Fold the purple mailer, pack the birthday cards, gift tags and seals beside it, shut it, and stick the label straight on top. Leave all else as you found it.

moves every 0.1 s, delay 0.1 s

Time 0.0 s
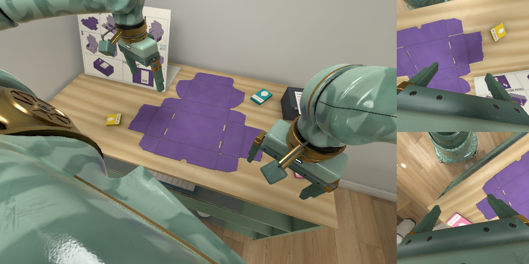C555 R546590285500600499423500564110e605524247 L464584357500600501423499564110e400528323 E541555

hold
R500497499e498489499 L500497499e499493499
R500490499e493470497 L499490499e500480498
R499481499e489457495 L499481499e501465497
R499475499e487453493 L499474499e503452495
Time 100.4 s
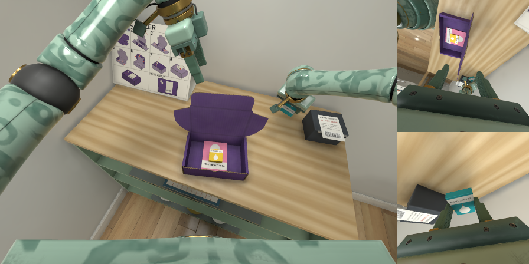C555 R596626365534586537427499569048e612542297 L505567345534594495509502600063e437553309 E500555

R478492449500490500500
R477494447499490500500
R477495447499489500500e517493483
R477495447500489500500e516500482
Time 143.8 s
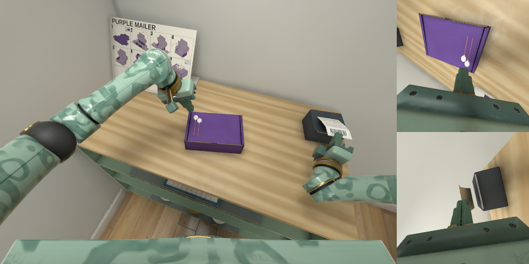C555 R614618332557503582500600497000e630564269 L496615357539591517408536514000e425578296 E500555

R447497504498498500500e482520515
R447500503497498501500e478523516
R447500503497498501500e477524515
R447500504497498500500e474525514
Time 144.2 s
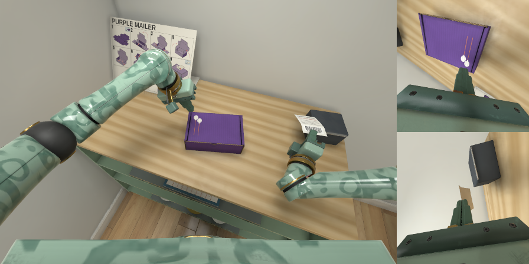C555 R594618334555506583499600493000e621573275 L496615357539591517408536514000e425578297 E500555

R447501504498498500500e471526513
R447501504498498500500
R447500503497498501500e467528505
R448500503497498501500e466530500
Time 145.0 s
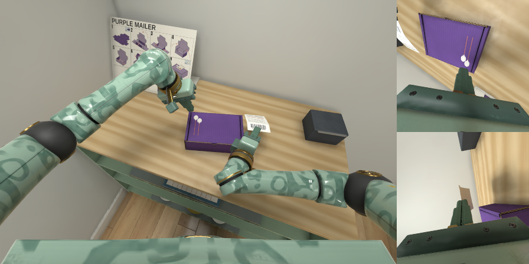C555 R548619337550515585499599484000e590597278 L496615357539591517408536514000e426578297 E500555

R448500503497498500500
R447500504497498500500
R450500504498497501500
R469500502499498501500
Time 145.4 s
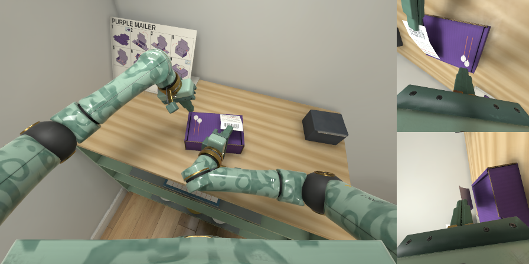C555 R526620338548518586499598480000e570600280 L496615357539591517408536514000e426578296 E500555

R490500500
hold
hold
R500504501 L519501501
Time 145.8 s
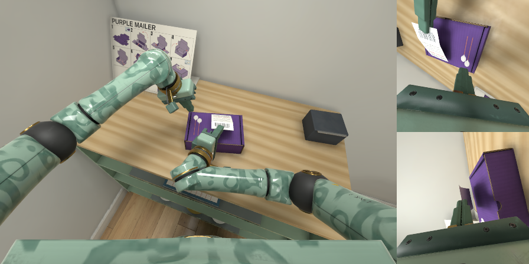C555 R524620338547519586498598479000e568600280 L496615357539591517408536514000e425578296 E500555

R499509502 L538503502
R500515501 L548503502
R501518500 L548503502
R500516499 L545506502
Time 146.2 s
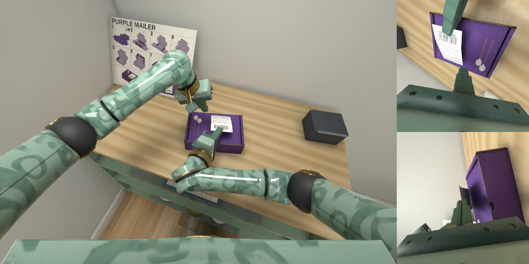C555 R524626339547519586499598480000e567600280 L516617359538591516408536514000e441576300 E500555

R499512499 L542511502
R500507499 L528525502
L513536501
L503533500
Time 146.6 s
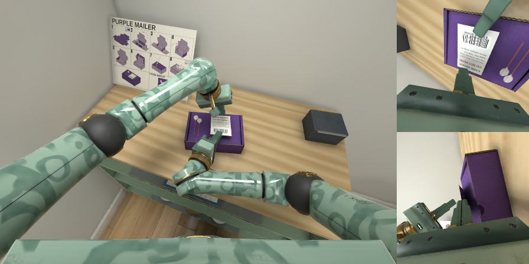C555 R524629339547519586498598480000e566601279 L526627360538591516408536514000e455577299 E500555

R499499500 L500521499
L500510499
hold
hold
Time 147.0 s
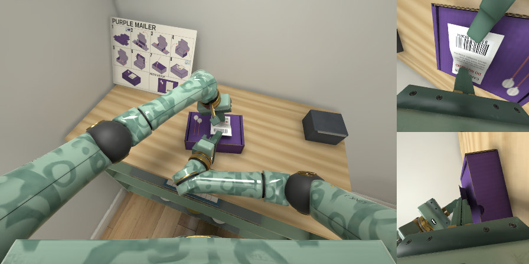C555 R524629339547519586499598480000e566601280 L526632360539591517408537514000e456578298 E500555

R500500500500500500512
hold
hold
hold
R500499499
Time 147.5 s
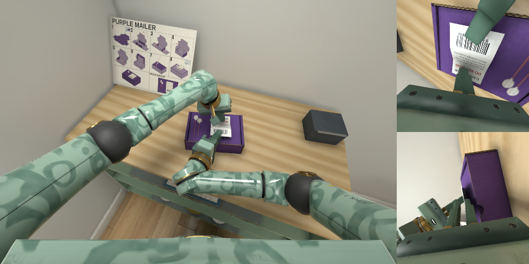C555 R524629339547519586499598480012e566601280 L526632360539591517408537514000e456578298 E500555

R499498492
R499498486
R500497480
R504496479 L499502501
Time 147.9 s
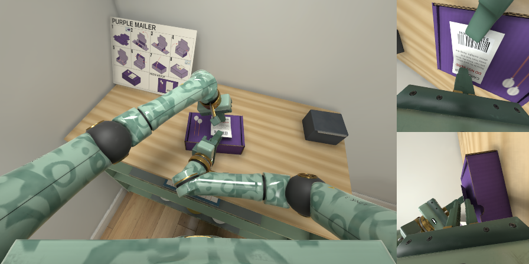C555 R523628334547519586499598479012e567603276 L527632360539591516408537514000e456578298 E500555

R521495486 L499495498
R538493494500500500500e539498496 L498489492
R546491496e546492499 L498490479
R547491496 L498498469
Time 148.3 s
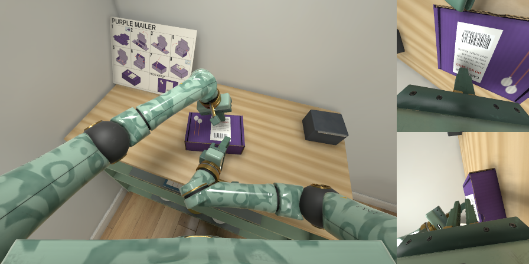C555 R534626330547519586498598479012e581603273 L526629357539591517408536514000e451580297 E500555

R546491496 L498508477
R546491496 L499514491
R547491497e543481495 L500511499
R544492497e539479496 L500503499
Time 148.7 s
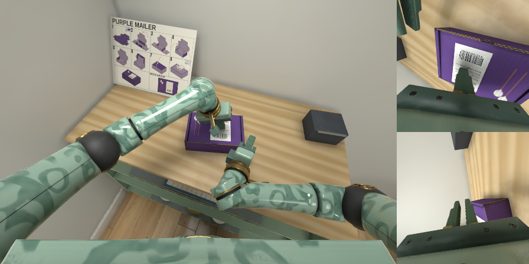C555 R554622329546519586498598479012e601596271 L526632350539591517408536514000e448584295 E500555

R526495498 L500494496
R509498499 L499487491
L498489479
L497498470
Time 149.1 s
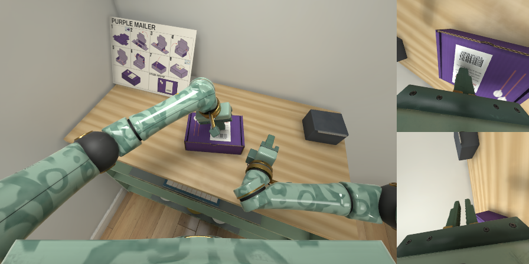C555 R564620328547519586498598479012e607592270 L525629347538591517408536514000e445585294 E500555

L498509478
R500500500 L500515492
L500512499
L500502500
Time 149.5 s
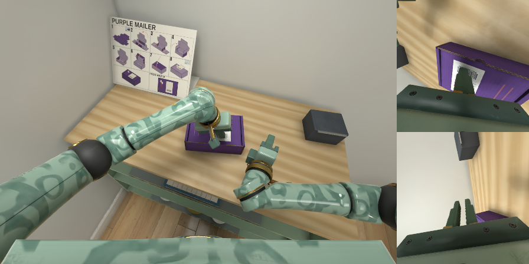C555 R564620328547519586498598479012e607592271 L525633340539591517408536514000e443588292 E500555

L500489499
L500477499
L500480500
hold
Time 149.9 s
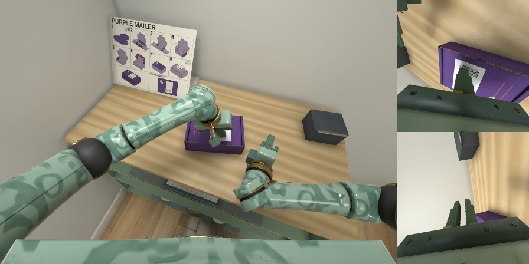C555 R564620328547519586498598479012e607592270 L525627340539591517408536514000e442586293 E500555

hold
hold
R500500500500500500540 L492479500500500500540
R500499500500500500540 L482462500500500500540
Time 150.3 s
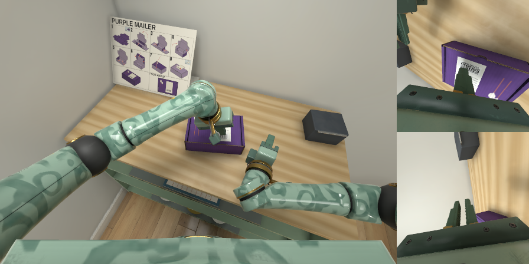C555 R564620328547519586498598479012e607592270 L525626340538591516408536514000e441585294 E500555

R499499499500500500537 L465469501500500500540
L451486501500500500521
L444493502
L443494502
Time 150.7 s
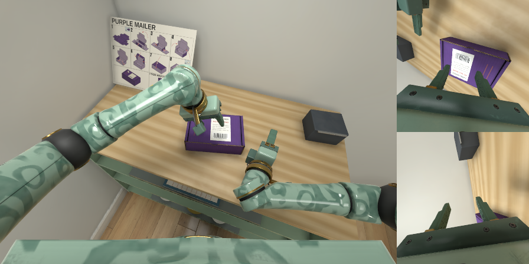C555 R564620328547519586498598479060e607592270 L508614340539591517408536514060e425582293 E500555

L443495501499500500500
L446495501
L466497500
L487499500
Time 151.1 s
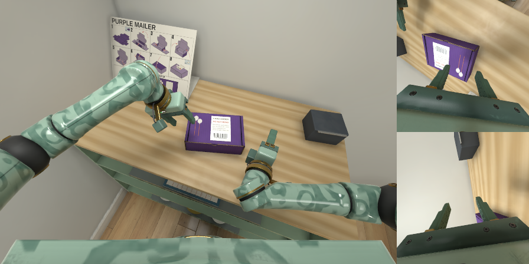C555 R564620328547519586498598479060e607592270 L486612340539591517408537514060e409579287 E500555

R501500500
hold
R502498502501499499500
R509493513502494495500
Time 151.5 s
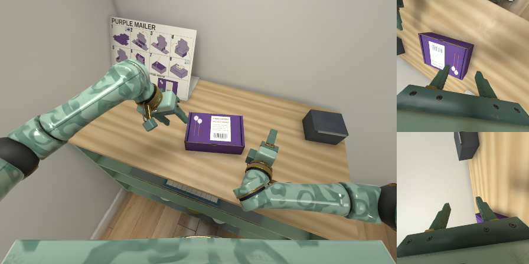C555 R564620328547519586498598479060e607592271 L485612340539591517408537514060e408579287 E500555

R518487524503489491500
R523484530503487489500
R523484530503486489500
R523484530503486488500e522454512
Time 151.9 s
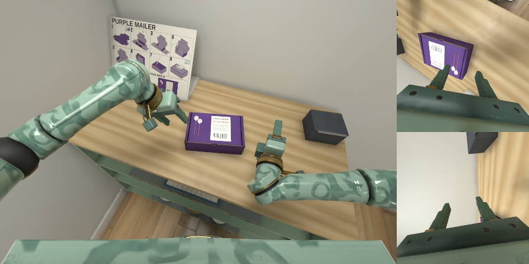C555 R571615338535510593514598485060e617575278 L485612340539591517408537514060e408579287 E500555

R523484529503486488500e519456509
R523483529503486489500
R522484529503486489500
R523484530503487489500e514472494
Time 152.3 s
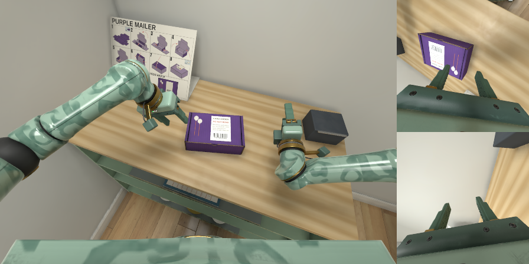C555 R581608352515500599533594494060e625558280 L485612340539591517408537514060e408579287 E500555

R523484530503487489500e514480488
R522483529503486489500e513484487
R521485527503487490500e511489488
R513491517501492494500e506495493
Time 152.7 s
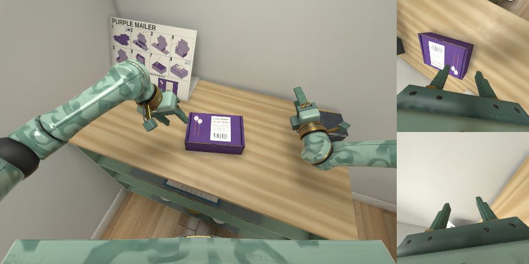C555 R591601365495494600548588507060e630552276 L485613340539591517408537514060e408579287 E500555

R505496506500497498500
hold
hold
hold
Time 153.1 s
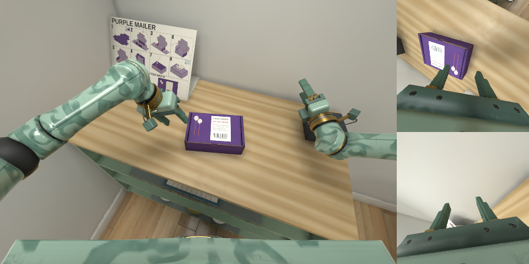C555 R593600368490494599550586510060e631551275 L485612340539591517408537514060e408579287 E500555

hold
B501501503
B502504513
R499500500 B504508527
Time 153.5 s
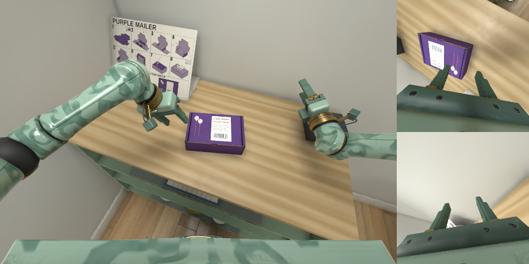C555 R593600368490494599550586510060e631551274 L485612340538591517408536514060e409579288 E500555

B506512542
B509515554
B510518563
B510520570
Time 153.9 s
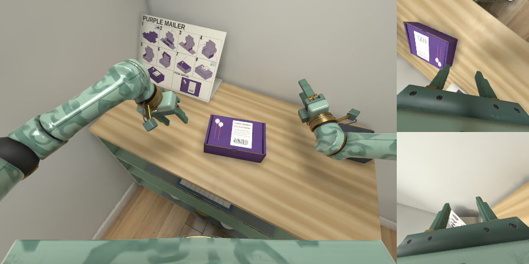C555 R593600368490494599550586510060e630551275 L485612340538591517408536514060e408579287 E500555

B510521572
B511521573
B511521571
B510519565
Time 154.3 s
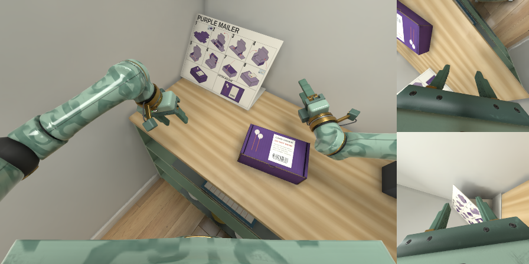C555 R593600368490494599550586510060e630551275 L485612340539591517408537514060e408579287 E500555

B509516556
B507512544
B505509532
B503505517
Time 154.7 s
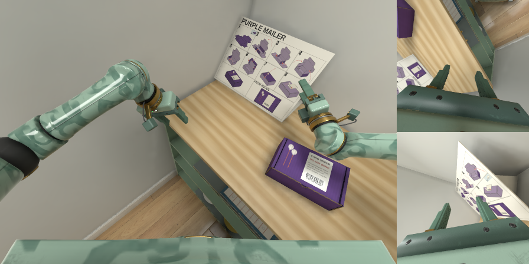C555 R593600368490494599550586510060e631551275 L485612340539591517408537514060e408579287 E500555

hold
hold
hold
hold
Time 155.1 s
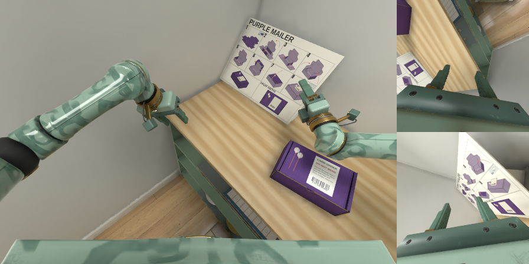C555 R593600368490494599550586510060e630551275 L485612340539591517408537514060e408579287 E500555

hold
hold
hold
hold
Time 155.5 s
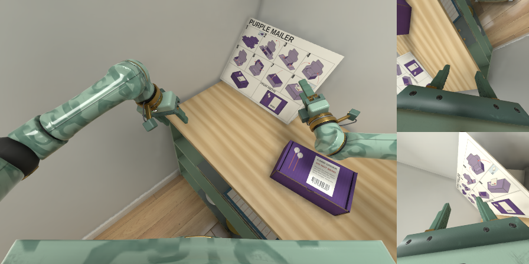C555 R593600368490494599550586510060e630551275 L485612340539591517408537514060e408579287 E500555

L500499500
R500498499e503502498 Le499502503
Re505504497 L500499499e498505505
Re506506496 Le497507507
Re506508495 L500498500e497508508
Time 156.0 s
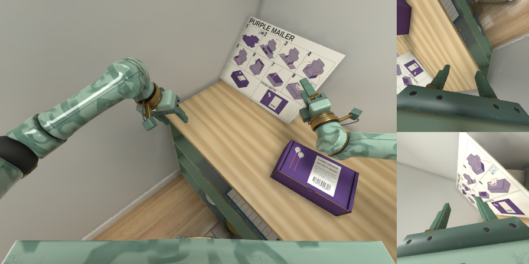C555 R593596366490494599550586510060e632549273 L485609339539591517408537514060e407577288 E500555

R500498500e507510494 Le497509509
Re507511493 Le497509510
Re507511493 Le497509511
Re507512493 Le497509511
